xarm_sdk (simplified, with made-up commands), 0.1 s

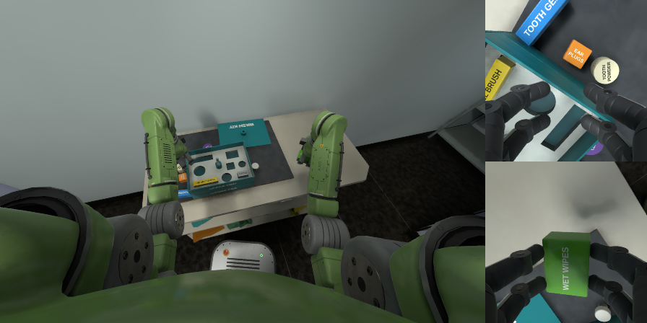R 518 -249 187, 24 -8 -97, -92 30 -25, 41, tips 18 -28 147, 18 29 147, -18 29 146, -18 -29 146. L 463 298 162, 0 0 -100, 61 79 0, 32, tips 18 24 147, 18 -24 147, -18 -24 147, -18 24 146. Base. Camera 101 4 785, 52 4 -85, 7 -100 0
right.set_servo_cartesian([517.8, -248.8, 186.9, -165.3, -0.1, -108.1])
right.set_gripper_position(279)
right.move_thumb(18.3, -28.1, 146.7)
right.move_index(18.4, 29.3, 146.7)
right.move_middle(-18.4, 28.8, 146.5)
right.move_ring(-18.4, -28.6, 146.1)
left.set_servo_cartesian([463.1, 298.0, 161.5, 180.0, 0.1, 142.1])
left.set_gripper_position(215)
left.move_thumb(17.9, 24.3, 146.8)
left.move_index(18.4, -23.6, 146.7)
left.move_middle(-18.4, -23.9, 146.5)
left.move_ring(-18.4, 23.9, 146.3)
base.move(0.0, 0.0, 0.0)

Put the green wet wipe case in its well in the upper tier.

right.set_servo_cartesian([517.9, -248.2, 187.2, -165.3, -0.2, -108.1])
right.set_gripper_position(180)
right.move_thumb(18.3, -17.1, 143.9)
right.move_index(18.4, 14.0, 142.9)
right.move_middle(-18.4, 13.6, 142.8)
right.move_ring(-18.4, -13.9, 142.6)
left.set_servo_cartesian([463.2, 298.2, 161.4, 180.1, 0.2, 142.1])
left.set_gripper_position(216)
left.move_thumb(17.9, 23.7, 146.4)
left.move_index(18.4, -24.0, 146.8)
left.move_middle(-18.4, -23.9, 146.7)
left.move_ring(-18.4, 23.5, 146.2)
base.move(0.0, -1.0, 3.0)
